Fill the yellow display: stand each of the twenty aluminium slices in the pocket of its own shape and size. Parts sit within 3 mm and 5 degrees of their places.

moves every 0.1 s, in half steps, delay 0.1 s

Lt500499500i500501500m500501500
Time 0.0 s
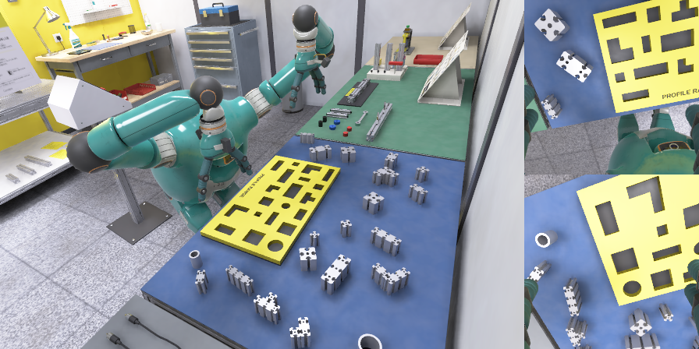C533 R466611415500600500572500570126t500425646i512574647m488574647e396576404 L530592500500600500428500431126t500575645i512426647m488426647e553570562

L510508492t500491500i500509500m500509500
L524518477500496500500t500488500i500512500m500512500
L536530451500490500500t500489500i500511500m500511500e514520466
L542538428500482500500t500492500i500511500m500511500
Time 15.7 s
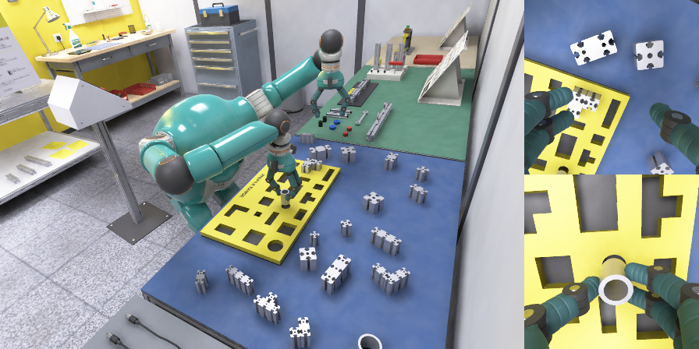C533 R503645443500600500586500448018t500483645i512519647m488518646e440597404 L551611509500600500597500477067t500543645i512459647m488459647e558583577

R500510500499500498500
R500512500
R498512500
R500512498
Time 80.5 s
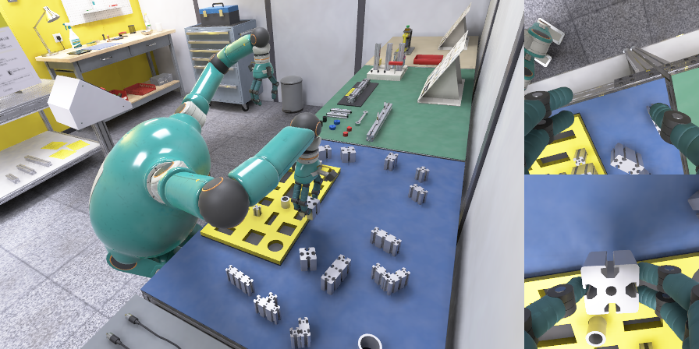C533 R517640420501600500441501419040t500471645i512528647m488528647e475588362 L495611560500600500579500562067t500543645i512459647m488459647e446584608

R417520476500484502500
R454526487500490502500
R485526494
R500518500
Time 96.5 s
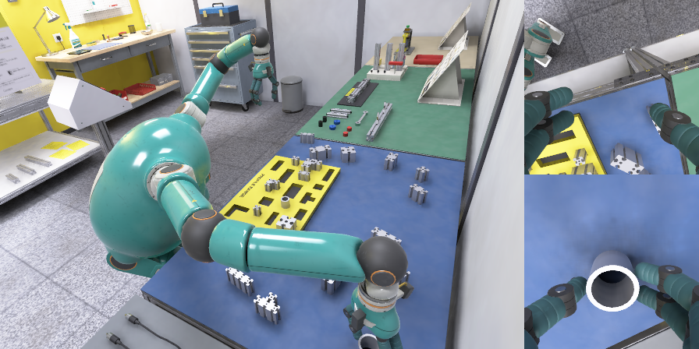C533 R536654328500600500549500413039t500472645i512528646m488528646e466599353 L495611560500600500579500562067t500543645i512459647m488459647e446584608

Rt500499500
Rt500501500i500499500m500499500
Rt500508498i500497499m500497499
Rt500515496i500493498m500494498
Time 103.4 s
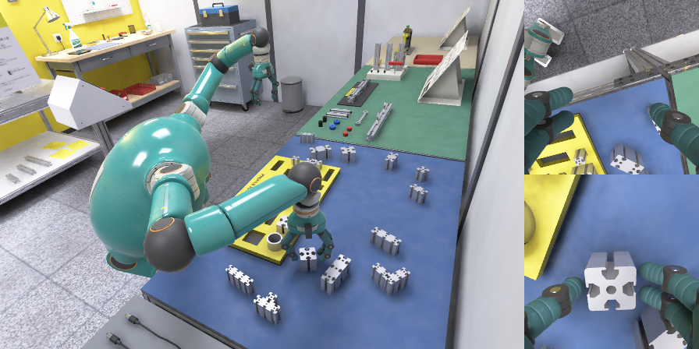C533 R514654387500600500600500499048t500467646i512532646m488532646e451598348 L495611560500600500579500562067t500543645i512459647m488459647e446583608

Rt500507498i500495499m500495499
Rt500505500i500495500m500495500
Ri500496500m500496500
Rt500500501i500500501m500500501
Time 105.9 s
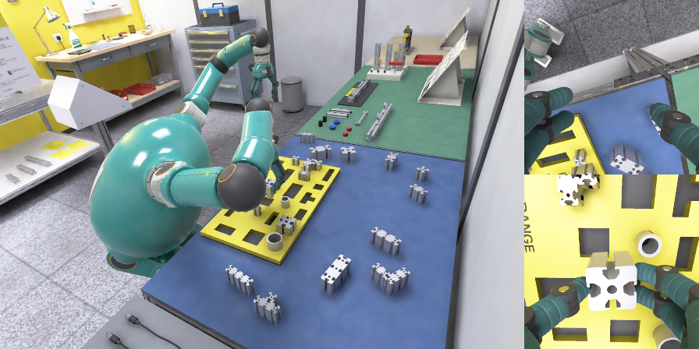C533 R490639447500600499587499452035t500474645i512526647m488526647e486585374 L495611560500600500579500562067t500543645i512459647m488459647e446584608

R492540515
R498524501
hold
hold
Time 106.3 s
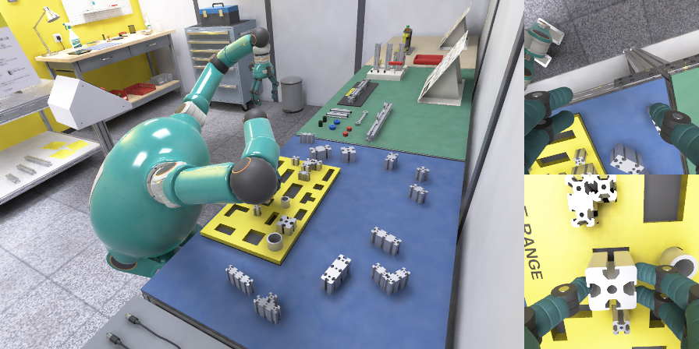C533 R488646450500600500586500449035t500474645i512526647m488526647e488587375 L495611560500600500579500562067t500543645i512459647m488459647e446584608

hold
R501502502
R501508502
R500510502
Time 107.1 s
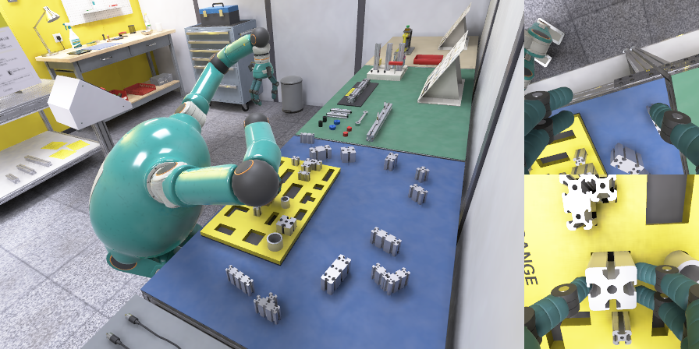C533 R489650450500600500586500449035t500474645i512526647m488526647e489588375 L495611560500600500579500562067t500543645i512459647m488459647e446584608

R500512500
R498510500
R498510500
R500508500
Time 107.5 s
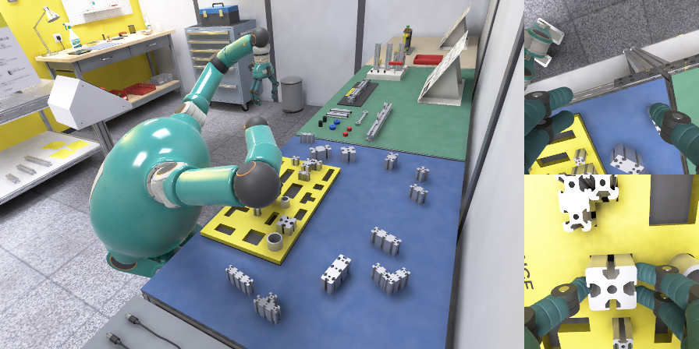C533 R488652450500600500586500449035t500474645i512526647m488526647e490589376 L495611560500600500579500562067t500543645i512459647m488459647e446584608

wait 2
Rt500510497i500492498m500492498
R502500500t500502500i500498500m500498500
Rt500499500i500501500m500501500
R500496500t500498500i500503500m500503500
R500486500t500497500i500504500m500504500
R502472499t500495500i500505500m500505500
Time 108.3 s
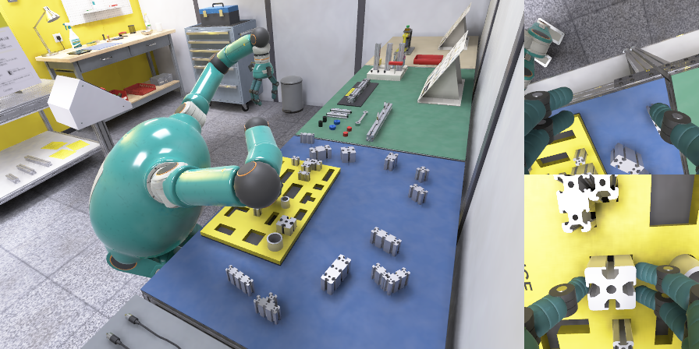C533 R488652450500600500586500449039t500472646i512528647m488527647e490590376 L495611560500600500579500562067t500543645i512459647m488459647e446584608

R504448493500502500500e483478494
R510430484500508500500e473472485
R527432453500524500500e455486463
R544446418500540500500e440508441
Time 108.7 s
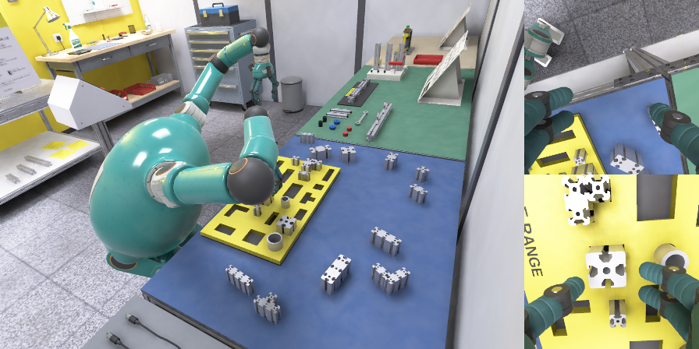C533 R490641449500600500585500447048t500467646i512532647m488532647e486585374 L495611560500600500579500562067t500543645i512459647m488459647e446583608

R547460396500552500500e431518435
R543472389498556500500e430520440
R537480385498556500500
R529486384498558500500
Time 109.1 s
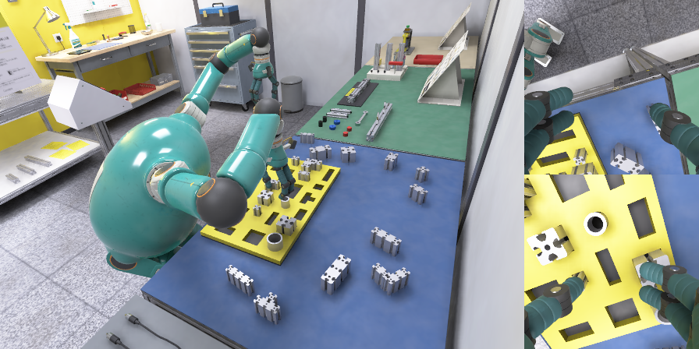C533 R500631425500600501557500418048t500467646i512532647m488532647e468590357 L495611560500600500579500562067t500543645i512459647m488459647e446583608

R518492381498560500500
R508496379498562500500
R498498378498562500500
R487502380498560500500
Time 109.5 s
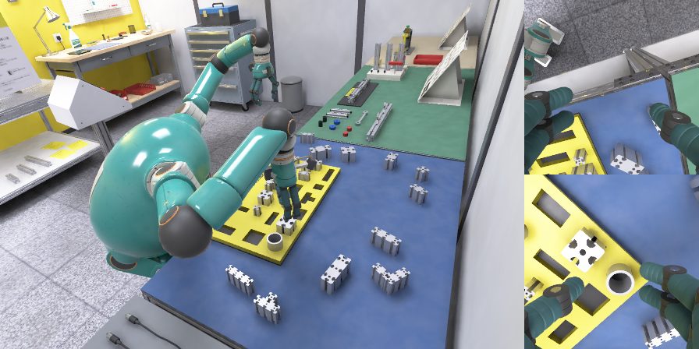C533 R503630400500600501515501401048t500467646i512532647m488532647e451596348 L495611560500600500579500562067t500543645i512459647m488459647e446583608

R477508380498560500500e417532476
R468512384498558500500
R461520388500556502500e412516492
R455528395498552501500e403492502
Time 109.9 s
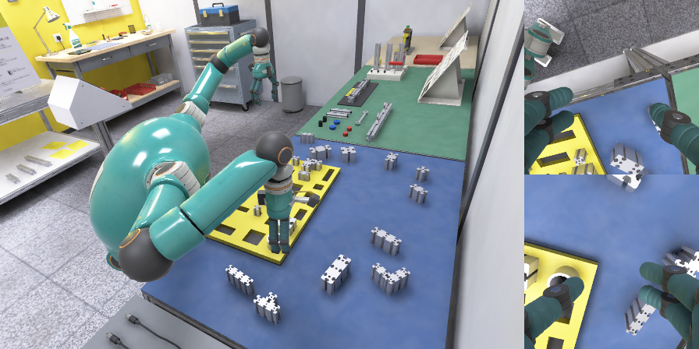C533 R498632374500600501470501404048t500467646i512532647m488532647e432601344 L495611560500600500579500562067t500543645i512459647m488459647e446584608

R456536409498546500500e409484510
R459544429498536500500
R475546457498520500500
R492542484498508500500
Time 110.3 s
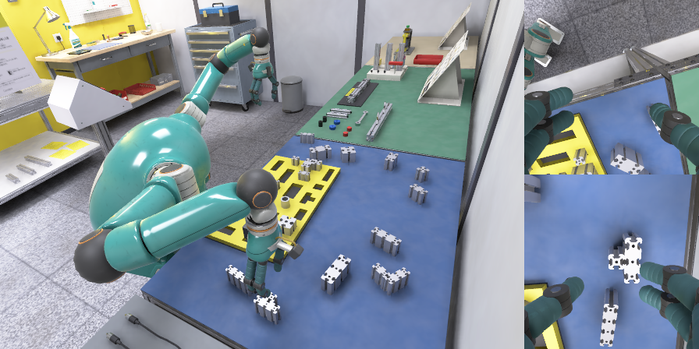C533 R489640356500600501442500418048t500467646i512532647m488532647e417600346 L495611560500600500579500562067t500543645i512459647m488459647e446583608

R499526498
hold
hold
hold
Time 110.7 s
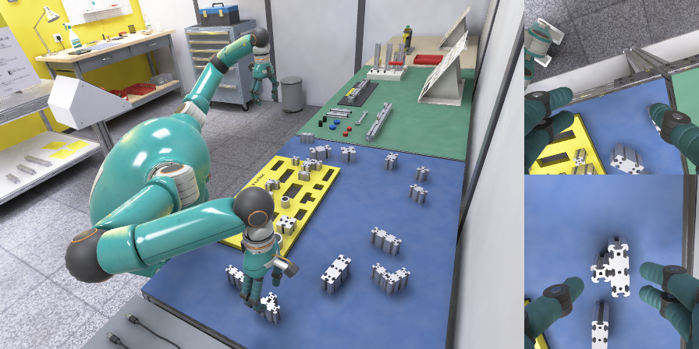C533 R489645355500600500441500419048t500467646i512532647m488532647e416600346 L495611560500600500579500562067t500543645i512459647m488459647e446583608

R501520502500496500500
R501540502
R500544500500498500500
R498534500500498500500e496508499
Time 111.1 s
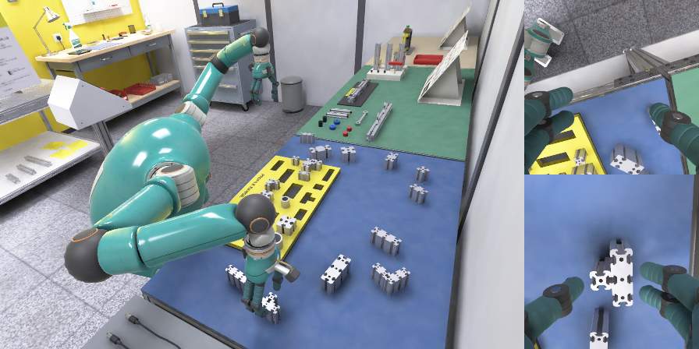C533 R489652355500600500442500418048t500467646i512532647m488532647e415599346 L495611560500600500579500562067t500543645i512459647m488459647e446583608

R498520500
R500506500
hold
hold
Rt500505500i500495500m500491500
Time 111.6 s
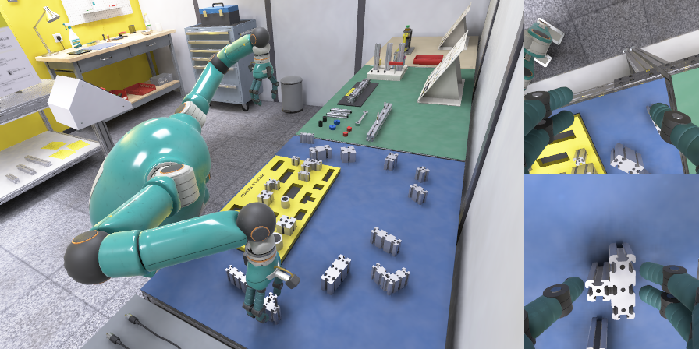C533 R489654355500600500443500418048t500467646i512532647m488532647e415600346 L495611560500600500579500562067t500543645i512459647m488459647e446583608

Rm500490500
Rt500505500i500495500m500495500
Rt500505500i500495500m500496500
Rt500501500i500495500m500500499
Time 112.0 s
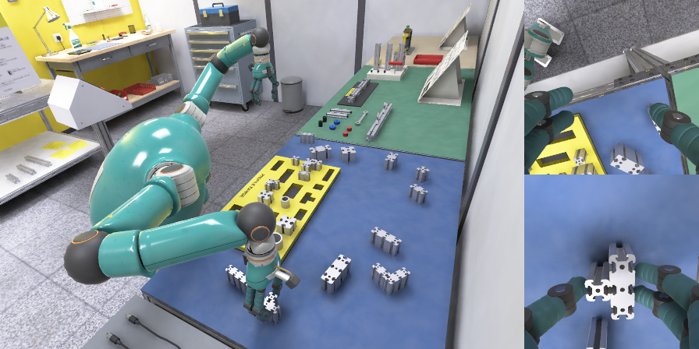C533 R489654355500600500443500418039t500471646i512527647m488526647e415600346 L495611560500600500579500562067t500543645i512459647m488459647e446583608

Rt500503499i500498499m500497499
Rt500509497i500494498m500492498
Rt500515495i500491497m500488497
R500490500t500516495i500489497m500487497
R500474500
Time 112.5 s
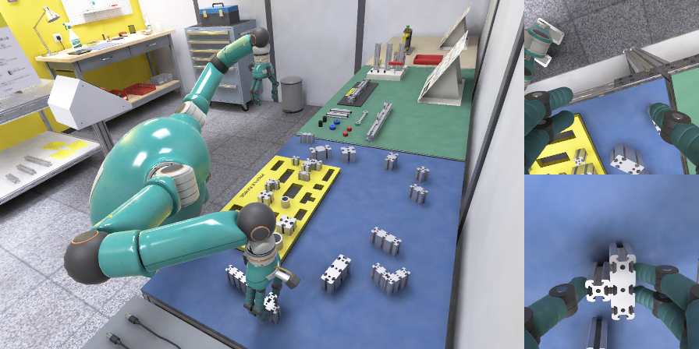C533 R489654355500600500443500418035t500473645i512525646m488525647e415600346 L495611560500600500579500562067t500543645i512459647m488459647e446583608

R507458514500506500500
R516448539500518500500m500487496
R527450570500532500500
R536460599500544500500e569490494
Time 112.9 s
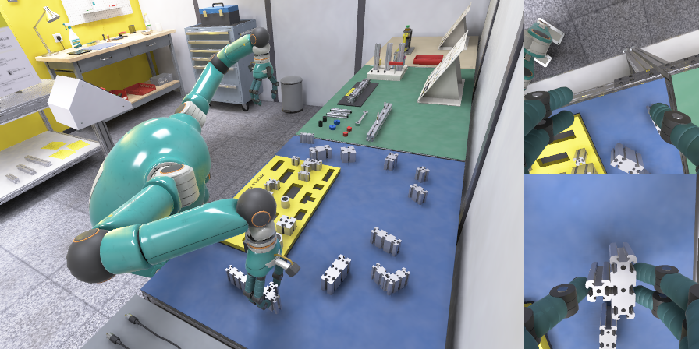C533 R491644361500600500436500424035t500473645i512525646m488525647e420598346 L495611560500600500579500562067t500543645i512459647m488459647e446583608

R543472615502552500500e589490496
R545480622502556500500e602490501
R545486622502556500500e611490510
R547490622502558499500
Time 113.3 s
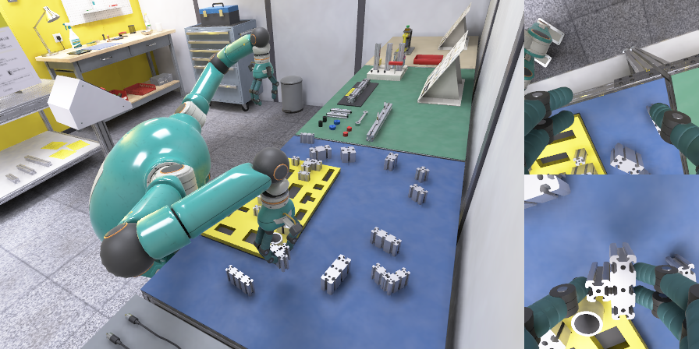C533 R499639382500600500414500449035t500473645i512525646m488525647e436597346 L495611560500600500579500562067t500543645i512459647m488459647e446583608

R545492622502558499500
R545494624502558500500
R545498622502556500500e623496556
R546502620502556500500e612492565
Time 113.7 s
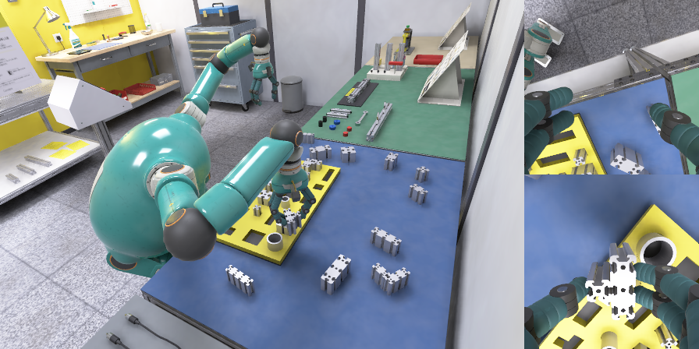C533 R510637412500600500400500494035t500473645i512525646m488525647e469596356 L495611560500600500579500562067t500543645i512459647m488459647e446583608

R546504620502558500500
R546510620500558500500
R541518612500552498500
R534530592502542499500
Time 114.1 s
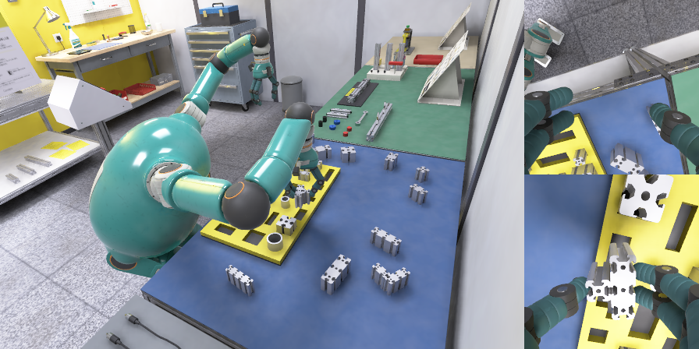C533 R519638438499600499406500535035t500473645i512525646m488525647e491595374 L495611560500600500579500562067t500543645i512459647m488459647e446583608

R523534561502530499500
R510534527e516506520
R501524504
R499510498
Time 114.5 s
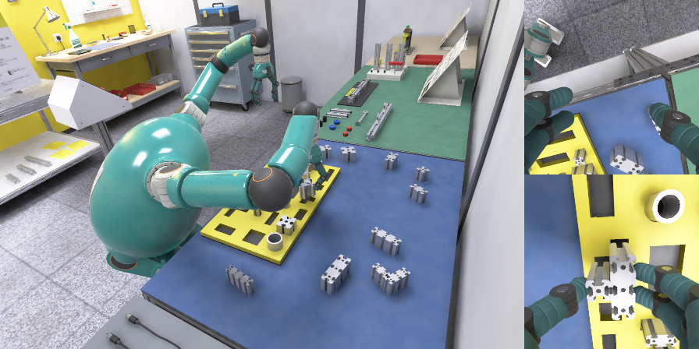C533 R523645449500600500414500551035t500473645i512525646m488525647e496597380 L495611560500600500579500562067t500543645i512459647m488459647e446584608

R500502498
hold
R500500500
R500502500
R500506502500498500500
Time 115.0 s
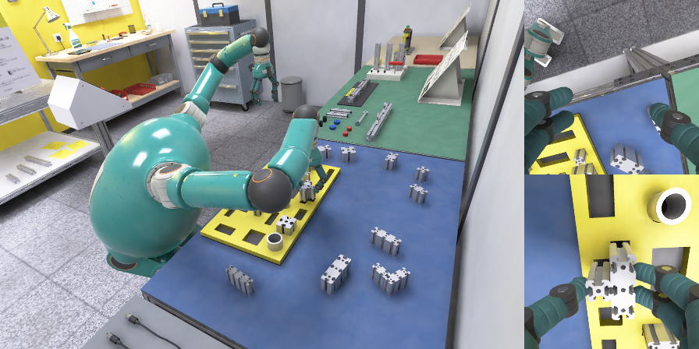C533 R523646449500600500414500551035t500473645i512525646m488525647e496597380 L495611560500600500579500562067t500543645i512459647m488459647e446584608

R500510502
R500512502
R500512502
R500510500
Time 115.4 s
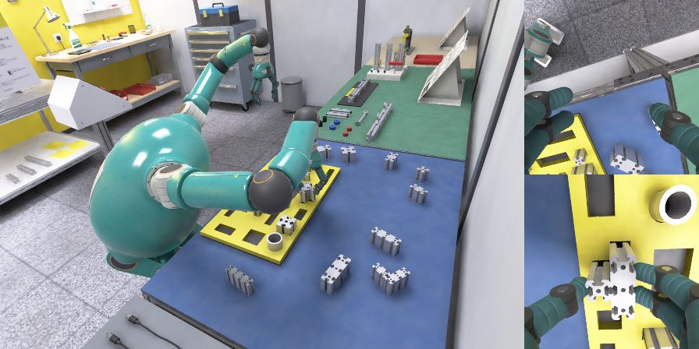C533 R523648449500600500413500550035t500473645i512525646m488525647e496598380 L495611560500600500579500562067t500543645i512459647m488459647e446584608

R500510500
R500512500
R500512500
R500510500
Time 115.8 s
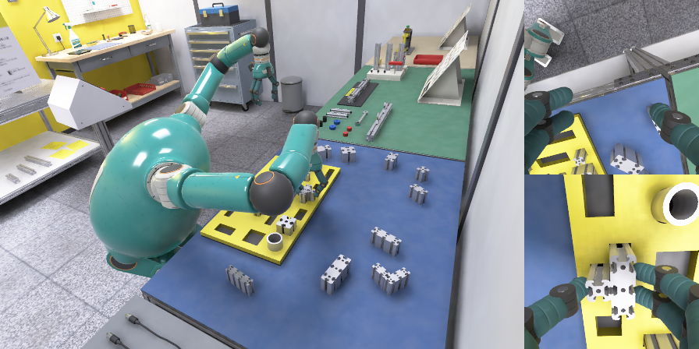C533 R523651450500600500413500550035t500473645i512525646m488524647e496599380 L495611560500600500579500562067t500543645i512459647m488459647e446584608

R500508500
hold
hold
Rt500513497i500491498m500489497
Rt500505499i500496499m500495499
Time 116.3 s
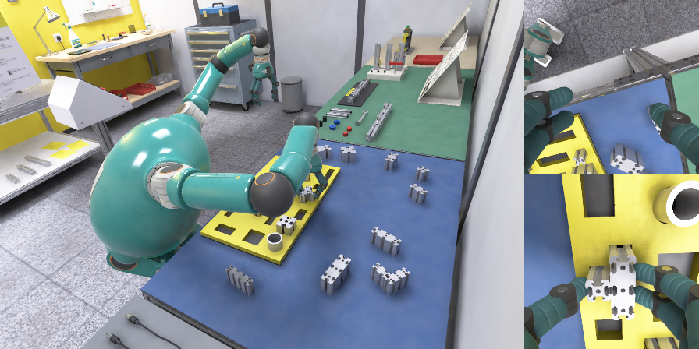C533 R523652450500600500413500550035t500473645i512525646m488524646e496599380 L495611560500600500579500562067t500543645i512459647m488459647e446584608

R500500500t500499500i500501500m500501500
R500496500t500498500i500502500m500502500
R500486500t500498500i500503500m500503500
R500474498t500497500i500504500m500504500
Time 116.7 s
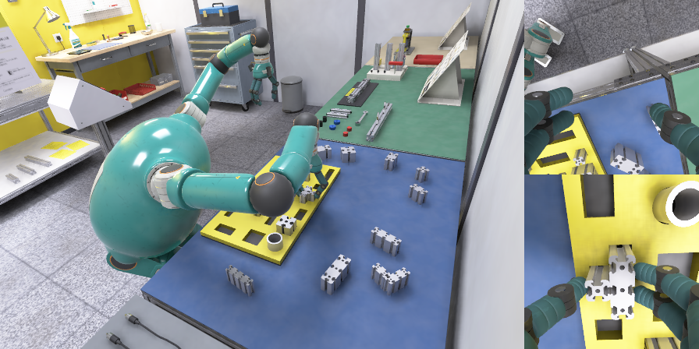C533 R523652449500600500413500550039t500470645i512527646m488526647e496599380 L495611560500600500579500562067t500543645i512459647m488459647e446584608

R500456490
R502442474500502500500m500504500
R506452438500504500500i500502500
R508470403500508500500
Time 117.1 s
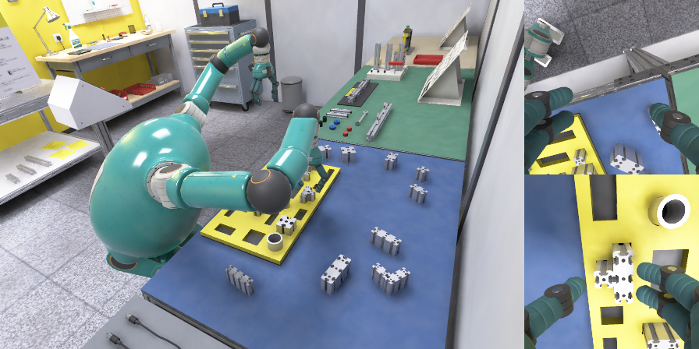C533 R523642445500600500414500551045t500468645i512530646m488530647e492596376 L495611560500600500579500562067t500543645i512459647m488459647e446584608

R508484387500510502500e437496434
R509490385498508500500e436498440
R509492385498508500500e437502446
R509496385498510500500e437502452
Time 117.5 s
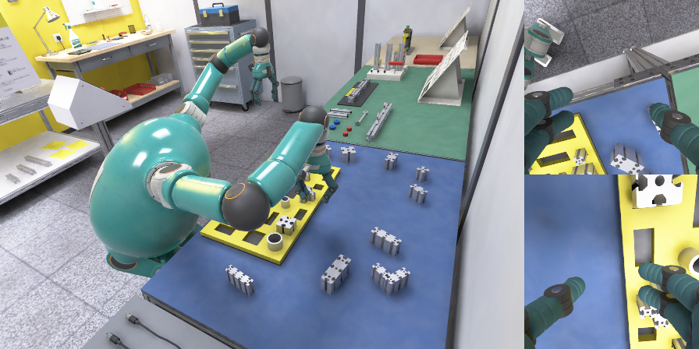C533 R525638424500600500417500555046t500468645i512531646m488531647e482595365 L495611560500600500579500562067t500543645i512459647m488459647e446583608

R509498383498510500500
R507500383498510500500
R507502384500510500500
R508506387500508500500
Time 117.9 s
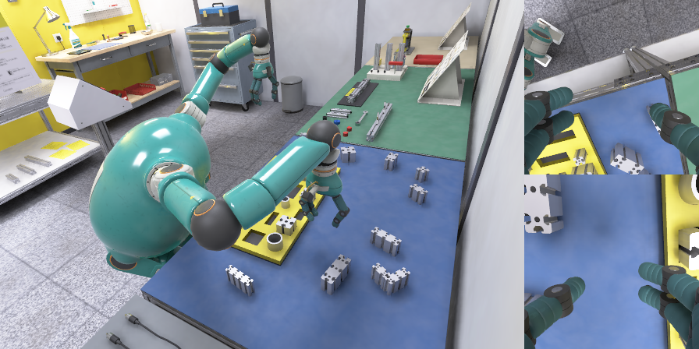C533 R527638399500600500421500561046t500468645i512531646m488532647e469596355 L495611560500600500579500562067t500543645i512459647m488459647e446583608

R508510395498508500500
R507516411498508500500
R505526446
R502532476
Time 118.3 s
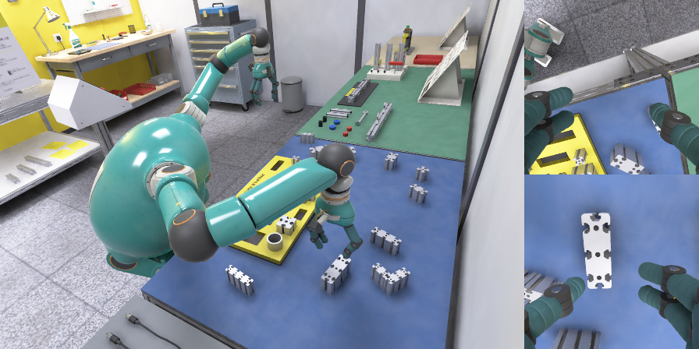C533 R529641375500600501425499567047t500468645i512531646m488532647e460597351 L495611560500600500579500562067t500543645i512459647m488459647e446583608

R499522494
R500508500
hold
hold
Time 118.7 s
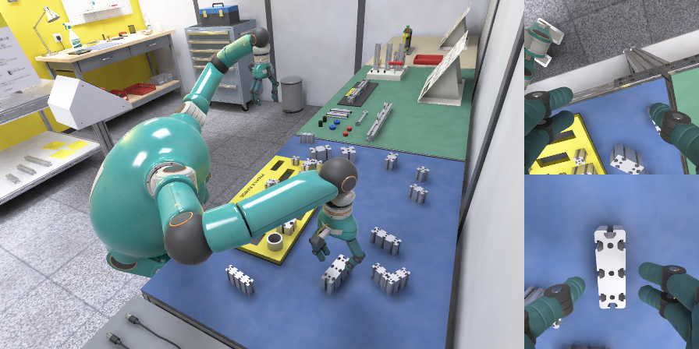C533 R529645374500600500425500567047t500468645i512531646m488532647e459598350 L495611560500600500579500562067t500543645i512459647m488459647e446583608

hold
R500520500500502500500t500504500i500496500m500496500
R502542500i500498500m500497500
R502546500500502500500t500503500i500498500m500497500
R500534500t500504499i500497500m500496499
